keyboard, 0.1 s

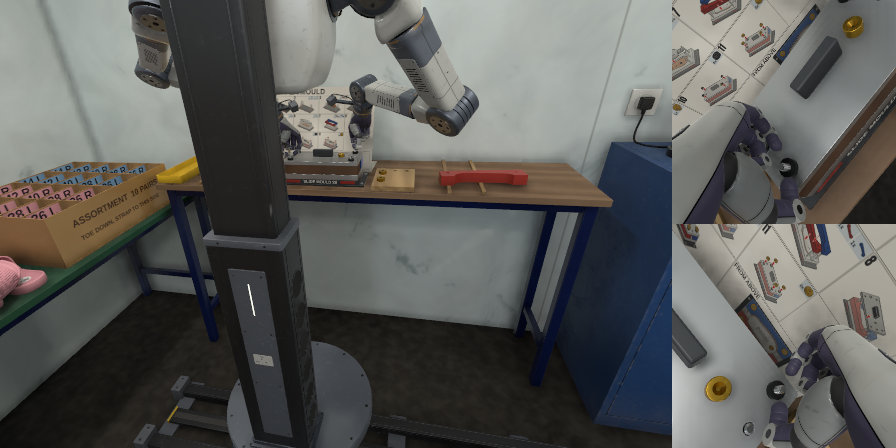R 56 321 1194, 2 99 -14, -14 14 98, 18, tips 17 24 106, 17 69 108, 6 43 74, -10 40 66, -21 39 59. L -171 323 1151, -7 99 -12, -52 -14 -84, 18, tips 17 -24 106, 17 -70 107, 6 -44 74, -10 -40 66, -22 -39 60. Base. Camera 1234, -2 45 89, 100 5 0

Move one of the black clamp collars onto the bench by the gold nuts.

R> f4 x1 L> f3 s1
